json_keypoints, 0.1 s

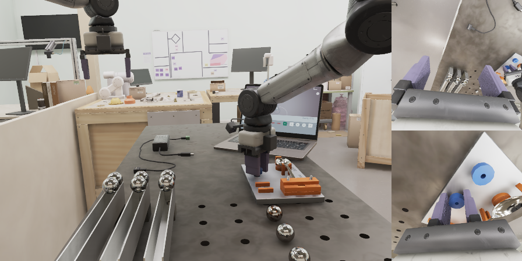R 390 -391 988, 0 0 -100, 52 -85 0, 27. L 542 -34 1242, 0 0 -100, 0 -100 0, 94. Base. Camera -298 -71 1262, 95 -22 -22, -23 -97 -4
{"right": {"points": [390.6, -391.3, 1107.8, 378.1, -371.2, 987.8, 402.7, -411.1, 987.7]}, "left": {"points": [542.2, -34.0, 1361.9, 542.3, -91.0, 1241.9, 542.2, 23.0, 1241.9]}, "base": [0.0, 0.0, 0.000]}

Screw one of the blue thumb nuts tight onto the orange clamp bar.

{"right": {"points": [389.4, -392.0, 1126.8, 379.0, -376.0, 1006.8, 399.4, -407.9, 1006.7]}}
